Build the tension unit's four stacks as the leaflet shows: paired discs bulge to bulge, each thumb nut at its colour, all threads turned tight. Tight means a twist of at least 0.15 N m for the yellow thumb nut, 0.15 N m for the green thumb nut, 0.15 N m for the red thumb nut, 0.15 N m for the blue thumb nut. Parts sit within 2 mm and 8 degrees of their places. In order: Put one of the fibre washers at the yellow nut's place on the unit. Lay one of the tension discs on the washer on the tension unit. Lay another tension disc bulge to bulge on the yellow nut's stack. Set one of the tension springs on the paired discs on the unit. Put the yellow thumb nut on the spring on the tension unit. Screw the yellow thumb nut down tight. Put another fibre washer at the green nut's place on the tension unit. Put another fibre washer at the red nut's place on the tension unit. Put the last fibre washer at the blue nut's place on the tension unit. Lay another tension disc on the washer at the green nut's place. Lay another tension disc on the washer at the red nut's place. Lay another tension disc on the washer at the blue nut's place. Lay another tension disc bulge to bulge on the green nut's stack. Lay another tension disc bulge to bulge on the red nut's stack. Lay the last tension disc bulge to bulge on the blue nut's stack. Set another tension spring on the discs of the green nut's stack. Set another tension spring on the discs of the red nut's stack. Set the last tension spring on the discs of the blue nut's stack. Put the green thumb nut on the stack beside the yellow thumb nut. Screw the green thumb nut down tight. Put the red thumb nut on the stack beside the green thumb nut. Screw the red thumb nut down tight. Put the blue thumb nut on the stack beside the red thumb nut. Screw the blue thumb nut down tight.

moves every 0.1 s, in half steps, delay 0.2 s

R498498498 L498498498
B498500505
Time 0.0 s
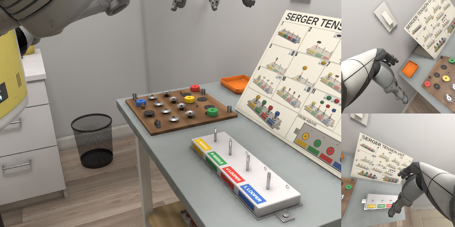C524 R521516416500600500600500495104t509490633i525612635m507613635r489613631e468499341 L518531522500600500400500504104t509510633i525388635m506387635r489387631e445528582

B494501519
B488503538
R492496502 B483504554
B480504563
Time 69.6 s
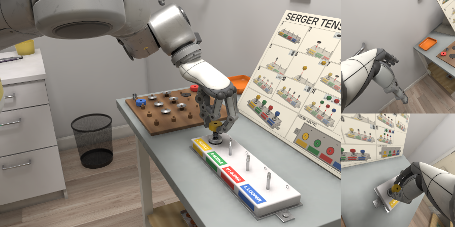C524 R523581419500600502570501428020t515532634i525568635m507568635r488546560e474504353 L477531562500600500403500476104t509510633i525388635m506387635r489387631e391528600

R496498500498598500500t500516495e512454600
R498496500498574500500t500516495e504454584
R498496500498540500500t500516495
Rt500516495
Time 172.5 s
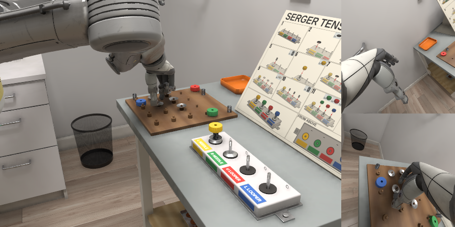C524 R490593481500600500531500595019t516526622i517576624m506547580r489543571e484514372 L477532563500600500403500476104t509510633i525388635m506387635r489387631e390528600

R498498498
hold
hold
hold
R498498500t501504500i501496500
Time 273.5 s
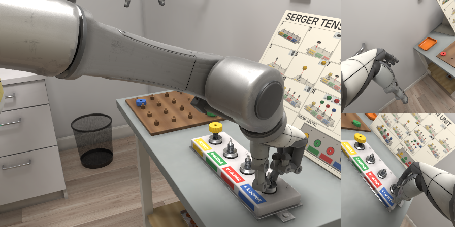C524 R542588373500600500574500567003t517537622i519564624m507548570r489545562e449506322 L477531562500600500403500476104t509510633i525388635m506387635r489387631e391528600

Rm500500507r500499506
Rm500500506r500499505
Rr500500503
Rm500500502r500500502
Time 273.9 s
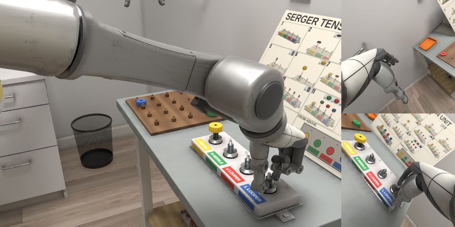C524 R542588373500600500574500567011t516531622i518570624m507547576r489544568e449506322 L477531562500600500403500476104t509510633i525388635m506387635r489387631e391528600

hold
R498494500m500500501r500500501
R498482500
R498466500
R496454500
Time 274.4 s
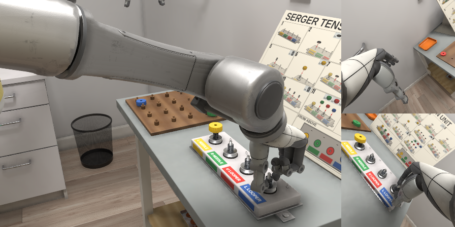C524 R542588373500600500574500567012t516531622i518571624m507547579r489543571e449506322 L477531562500600500403500476104t509510633i525388635m506387635r489387631e391528600

R496446500e494482502
R498450500
R498458500
R498474500
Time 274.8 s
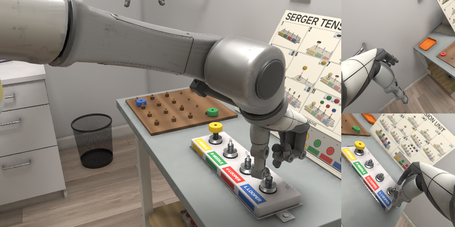C524 R542580373500600500574500567011t516531622i518571624m507547580r489543571e447504321 L477531562500600500403500476104t509510633i525388635m506387635r489387631e391528600

hold
hold
hold
hold
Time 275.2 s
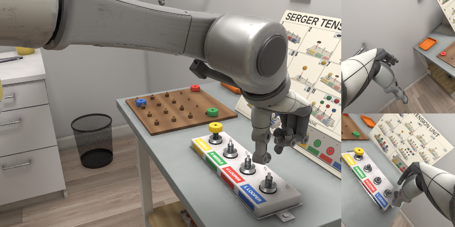C524 R542575373500600500574500567011t516531622i518571624m507547580r489543571e446502321 L477531562500600500403500476104t509510633i525388635m506387635r489387631e391528600

hold
Rt499497503i500505504m499500505
Rt497486510i500517511m499504522
Rt494471512i502531511m498526545
Rt494467507i506530506m500551546
Rt496474500i506522500m501559529
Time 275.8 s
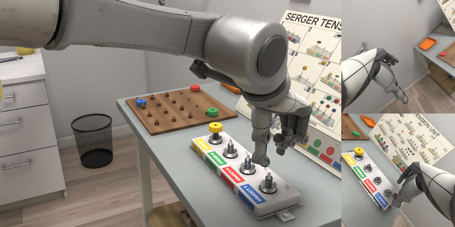C524 R542575373500600500574500567020t515526627i518578630m506546589r489543571e446502321 L477531562500600500403500476104t509510633i525388635m506387635r489387631e391528600

Ri505510498m502536508
Rm501518501
hold
R498498502t500503500i501502499m500497500
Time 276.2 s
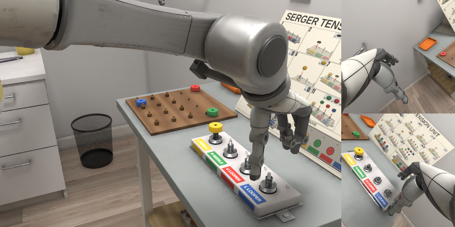C524 R542575373500600500574500567101t509491633i524609636m506607635r489543571e446502321 L477531562500600500403500476104t509510633i525388635m506387635r489387631e391528600

R497494514500498500500t501507501i501499500m500490500
R493490530500496500500t501509500i501496499m500489499
R488490551500494500500t502510500i500495499m500490500
R485494567500494498500t502510500i500495498m500490500
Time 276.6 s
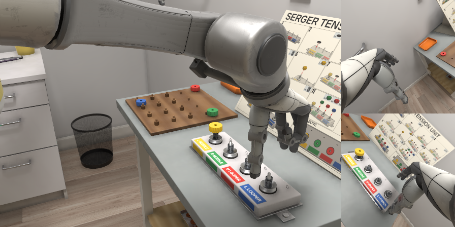C524 R542574375500600500573500568092t510496634i525605637m507604635r489543571e447502322 L477531562500600500403500476104t509510633i525388635m506387635r489387631e391528600

R482498585500492498500t502510500i500495499m500489500e527488527
R480500599500490500500t502511500i500493500m500489500e534486535
R477500613502490500500t502511500i500491500m500490500e542486544
R475500621502488500500t502511500i500489500m500490500
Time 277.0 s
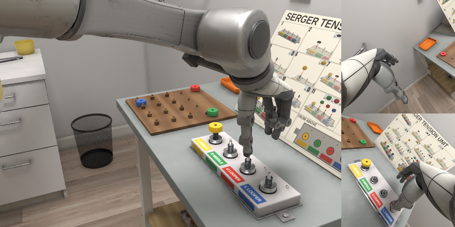C524 R539574390500600500570500572069t512509634i525598635m507590635r489543571e449500324 L477531562500600500403500476104t509510633i525388635m506387635r489387631e391528600

R475500623500488500500t502510500i500489500m500495500
R475502621500488500500t501507500i500489500m500495500
R475504623502488500500t500501500i500494500e549490566
R475506623502488500500t500502500i500495500e549492572
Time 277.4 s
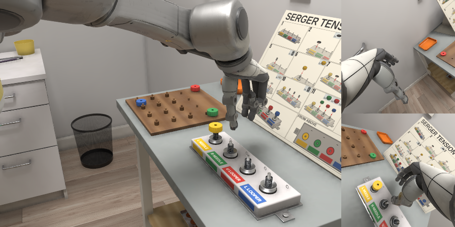C524 R535574414500600499564501577044t514522634i525585636m506580635r489543571e458498334 L477531562500600500403500476104t509510633i525388635m506387635r489387631e391528600

R475510621502488498500t500501500i500498500m500499500e549498576
R475520617502488498500t501511498i500494499m500495498r500500498e549508576
R477526605502488500500t500501500i500498500m500499500r500501500e545512574
R480528593500490500500t500504500i500497500m500497500r500500499
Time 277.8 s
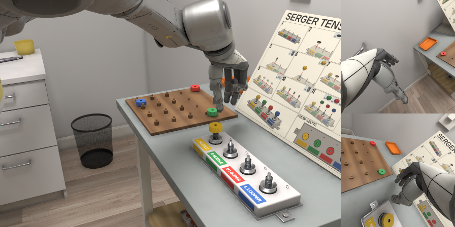C524 R530576440500600500557500582037t514524634i525578635m506577635r489543571e468496348 L477532562500600500403500476104t509510633i525388635m506387635r489387631e391528600

R485526577502492500500t499496501i500501500m500502501r500500501
R487524561502494498500
R492522536
R495520516502498500500
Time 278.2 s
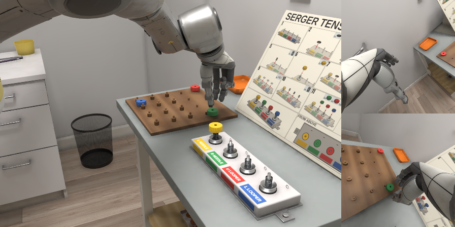C524 R527582458500600500551500586032t515527634i525576635m506575635r489544571e476499361 L477532563500600500403500476104t509510633i525388635m506387635r489387631e391528600

R498512502t500499500
R498506498
hold
hold
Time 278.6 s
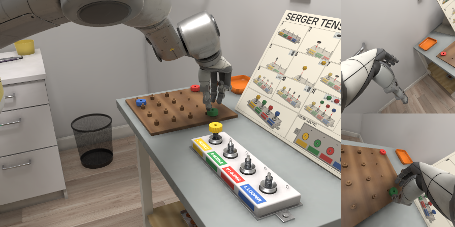C524 R526586462500600500550500586035t514525634i525577635m506576635r489544571e478502365 L477532562500600500403500476104t509510633i525388635m506387635r489387631e390528600

hold
hold
hold
R498498496
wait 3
